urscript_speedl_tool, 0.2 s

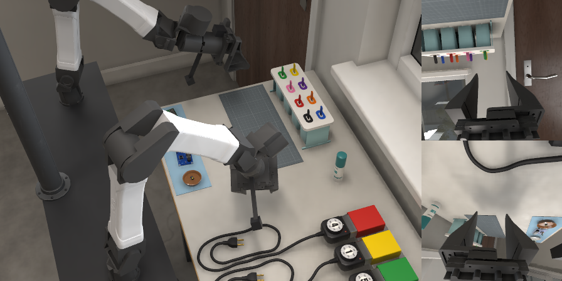R 58 1113 817, 16 86 49, -99 14 8, 60. L 33 1015 1191, 88 38 28, -30 1 95, 60. Camera 1171, -4 75 66, 100 5 0

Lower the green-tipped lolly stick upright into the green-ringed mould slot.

speedl(in_tool([0.000, 0.000, 0.000, 0.00, 0.00, 0.00]), a=5) # right
rq_move(51) # right
speedl(in_tool([0.027, 0.048, -0.179, -0.02, 0.40, 0.00]), a=5) # left
rq_move(52) # left
